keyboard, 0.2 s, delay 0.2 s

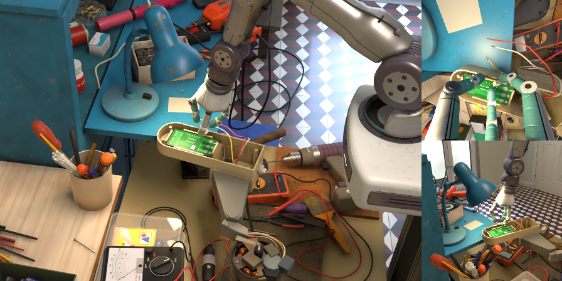R 26 1054 1179, -20 97 11, 73 23 -65, 26, tips 0 -20 123, 17 10 123, -17 10 123. Camera 1103, 3 68 73, 100 -4 0

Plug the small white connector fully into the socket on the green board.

> d2 f2 w2 e2
